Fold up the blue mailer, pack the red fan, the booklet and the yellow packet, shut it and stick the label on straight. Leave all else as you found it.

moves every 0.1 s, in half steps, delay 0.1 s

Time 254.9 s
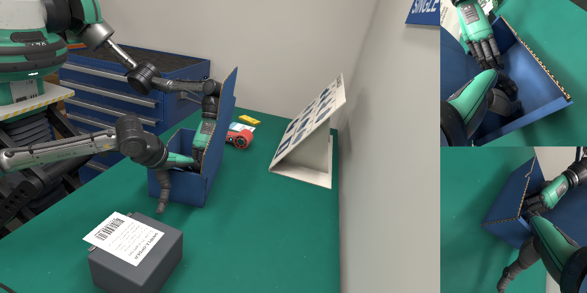C528 R484603374532593483534505594096t515464606i521629607m504630608r488630604l470621588e385562330 L494604416505599515521485597022t515472624i522434625m504435625r487434622l472432609e437561483

L505500504i500499500l498500501e531458538
Ll498501501e529456534
Li499500500e527454530
L502500504i499500501e524452527
L502500504e524450524
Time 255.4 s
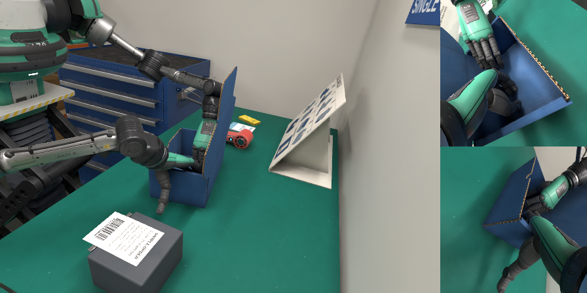C528 R484603373532593483534505594096t515464606i521629607m504630608r488630604l470622588e385562330 L495604415505599515521484596022t515472624i521434625m504435625r487434622l470433610e445550491

Rl499503496 Li500501501e523450519
L503502505l500500499e522448515
R500500500 L503502505500498500500i500501500e520448513
L503502505l500500499e518448509
Le517450504
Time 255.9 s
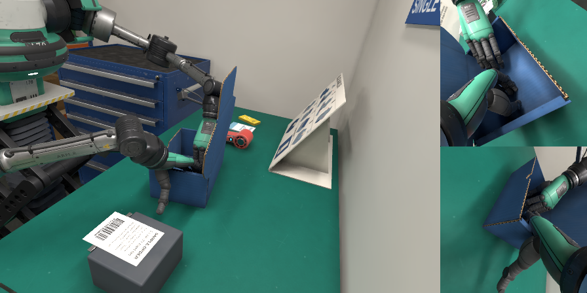C528 R484603373532593483534505594096t515464606i521629607m504630608r488630604l470622587e385562330 L494604415504599515521484596022t515472624i521434626m504435625r487434622l471433609e450537495

L503502505i500501499l500499500e516450500
Le511464499
Ll500499500
L502500501l501500500
hold
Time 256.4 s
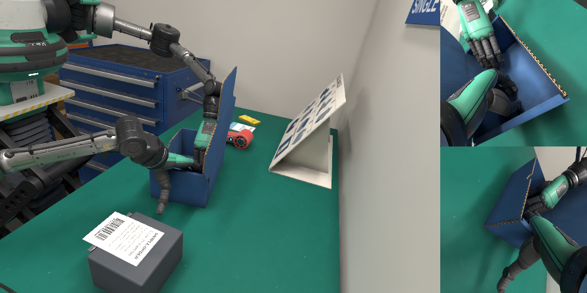C528 R484603373532593483534505594096t515464606i521629607m504630608r488630604l470622587e385562330 L495604416504599515521484597021t515471624i521435625m504435625r487434622l473432609e452530495

hold
R489464494511492524500t500501501i500499501m500499501r500499501 L489454504502494501500t500502500i500497500m500498500r500498500l500498500
R479428488522488546500l500502498 L477410510502488501500t500508500i500491500m500492500r500492500l501494500
R472402480526494547500 L473388517494480501500t500513500i500486500m500487500r500489500l501488500e490446564
R464408474527506537500 L473398527488474503500t500517500i500484500m501485500r500488500l500483500e480456573
R458414463522524520500 L478410544478472502500t500518500i500483500m501484500r500486501l499485500e464470589
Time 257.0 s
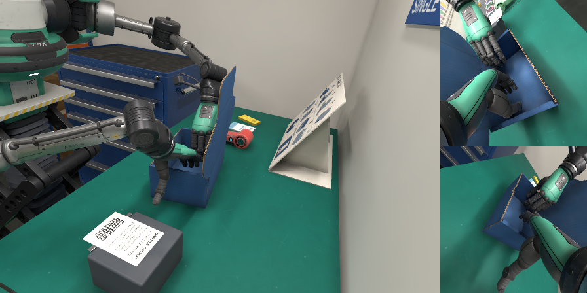C528 R479590371508600498529500596096t515465607i521628608m504629609r488630605l470624585e391555328 L491587419502599514511486598041t515481624i521424625m504425625r487425622l474423609e450521507

R455426454518538507500 L487430561473474499500t500520500i500483500m500482500r500484501l499487498e450480601
R463448457517544501500 L508462583481488492500t500517499i500487500m500484500r500483500l500490497
R474472466520544501500 L525490600493506487500t500510500i500491500r500487499
R481484472520542501500 L537506607498516483500l500496499
R483490471520540501500 L540510609499518482500
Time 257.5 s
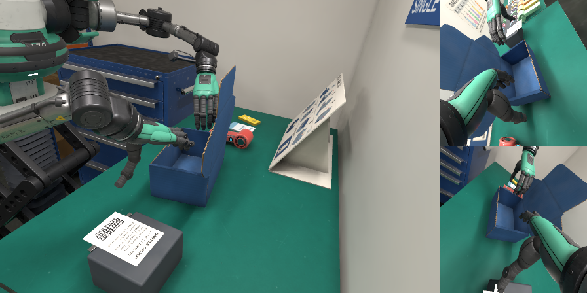C528 R470576362505599514559486579096t515465607i521628608m504629609r488629605l470624584e376556319 L492576437509600499501501600087t515505624i521403625m504402625r487403622l473405606e438519527

R483488471518540499500 L539508611501518483500l499498499
R480488471518540499500 L539508608502518481500l499498499
R478486472520540501500 L548512587499520479500
R478488472520540501500 L559520560498522478500e504504495
R481488472520540501500 L576530523496526476500
